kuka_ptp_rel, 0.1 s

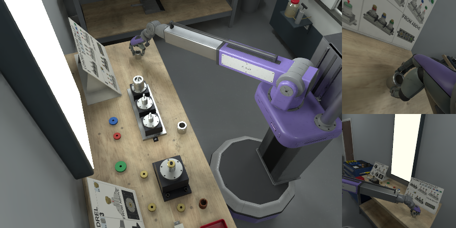R joints 52 82 303 18 -49 -30, 629 -656 885, 0 0 -100, 86 -50 0, 36, tips 15 18 122, 23 69 123, 6 70 124, -8 32 78, -18 32 70. Torso joints 697. Base. Camera 767 658 2092, -15 -56 -82, -97 26 0

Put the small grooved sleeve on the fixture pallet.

PTP_REL {A1 -0.02, A2 0.30, A3 -0.9, A4 -0.09, A5 -0.28, A6 0.14}
GRIP(26.9)
SET_thumb({thumb_x 0.9, thumb_y 15.8, thumb_z -1.9})
SET_middle({middle_x 0.0, middle_y -8.5, middle_z -1.7})
